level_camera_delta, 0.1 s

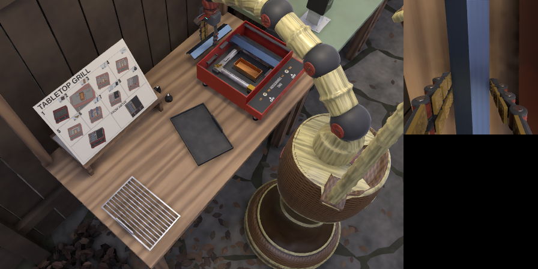R 34 1322 1296, 0 100 1, 73 1 -69, 55. Base. Camera 2218, 0 87 50, 100 0 0

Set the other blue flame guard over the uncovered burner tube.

R500449499499500500490 B500500500
